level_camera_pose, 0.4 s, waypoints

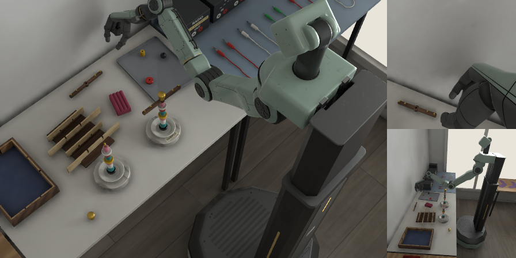R -271 1565 1335, -35 85 -39, -75 0 66, 20, tips 19 29 148, 20 84 150, 8 53 90, -13 48 79. Base. Camera 1726, 2 85 52, 100 -2 0
R432891584465585461425500566020t500500500i500500500m500500500r500500500 B500500500

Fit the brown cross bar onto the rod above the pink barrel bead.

R431914583465585461425500566020
